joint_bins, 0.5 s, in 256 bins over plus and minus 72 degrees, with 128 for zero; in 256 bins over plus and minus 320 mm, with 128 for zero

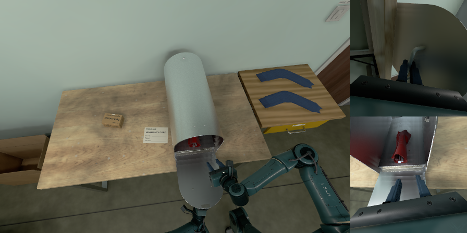R joints 90 17 -94 116 -139 96 101, 480 -11 920, 74 -4 -67, -5 -100 0, 38. L joints 49 30 -121 93 -92 -94 39, 408 69 801, 74 -40 55, -54 14 83, 8. Torso joints 305. Base. Camera 372 222 1728, 46 -17 -87, -37 -93 -1

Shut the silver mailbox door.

134 197 127 167 134 80 80 88 143 143 132 166 150 148 112 0 129 128 128 128
